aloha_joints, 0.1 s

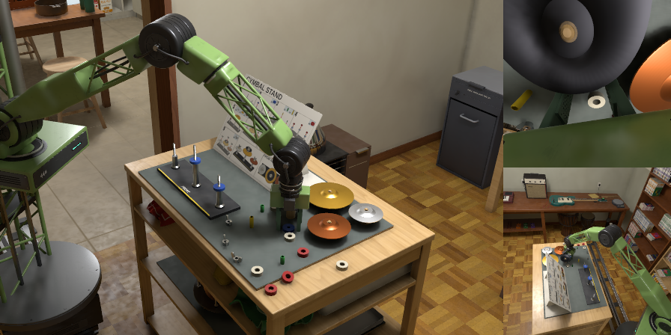R joints 5 56 78 0 46 -105, 1017 -78 772, 0 0 -100, 98 19 0, 48. Torso joints 573. Base. Camera 1316 -1473 1805, -25 83 -50, 96 29 0
[0.080, 0.977, 1.364, -0.003, 0.802, -1.838, 0.46, 0.573, 0.000, 0.000, 0.000]

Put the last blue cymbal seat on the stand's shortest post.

[0.080, 0.977, 1.364, -0.003, 0.802, -1.838, 0.26, 0.573, 0.000, 0.000, 0.000]
